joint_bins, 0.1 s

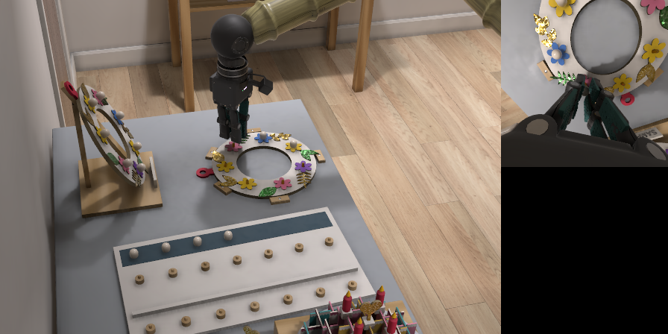R joints 122 54 48 93 108 75 -125, 781 -427 54, 0 -1 -100, 42 91 -1, 11. Torso joints 501. Camera 617 842 961, 8 -78 -62, -99 -11 1

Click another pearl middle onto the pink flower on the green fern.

128 128 128 128 128 128 128 0 128
